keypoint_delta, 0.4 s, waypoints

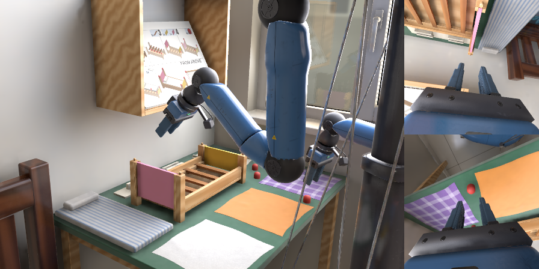R 395 567 1348, -19 96 20, -73 0 -68, 36. L -105 364 1227, -53 76 38, -58 0 -81, 36. Base. Camera 1399, 1 29 96, 100 -2 0

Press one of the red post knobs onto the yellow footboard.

R503515495501500499501500499 L501491499496498502496498502 B500500500
